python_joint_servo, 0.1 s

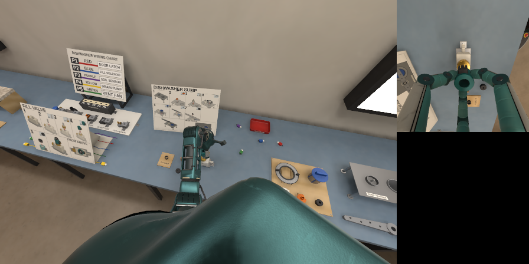R joints 51 19 86 -27 -74 -138, 332 -386 955, 0 0 -100, 5 100 0, 30, tips 0 -21 152, 22 13 152, -20 11 151. Torso joints 831. Base. Head -49 54. Camera 78 -55 1716, 38 -44 -81, -75 -66 0
arm.servo_j([0.888, 0.330, 1.493, -0.467, -1.296, -2.404])
arm.gripper.move(0.030)
arm.move_thumb(0.000, -0.021, 0.152)
arm.move_index(0.022, 0.013, 0.152)
arm.move_middle(-0.020, 0.011, 0.151)
torso.move(0.831)
base.move(0.000, 0.000, 0.000)
head.move(-0.849, 0.951)

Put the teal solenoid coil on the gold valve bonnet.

arm.servo_j([0.889, 0.328, 1.482, -0.468, -1.282, -2.395])
arm.gripper.move(0.015)
arm.move_thumb(0.000, -0.006, 0.144)
arm.move_index(0.001, 0.001, 0.142)
arm.move_middle(-0.002, 0.002, 0.142)
